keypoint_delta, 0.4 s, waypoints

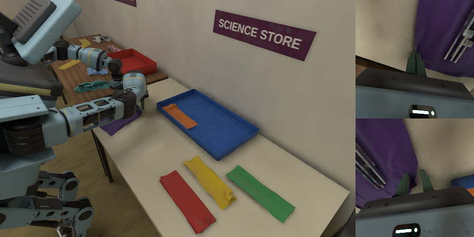R -212 696 982, 0 100 1, 82 -1 58, 29. L -350 697 1117, 4 100 -3, -66 0 -75, 2. Base. Camera 714, 1 62 79, 100 -2 0

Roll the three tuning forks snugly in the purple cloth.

R500501501506499503496499496 L500500500497500496503500503 B500500500
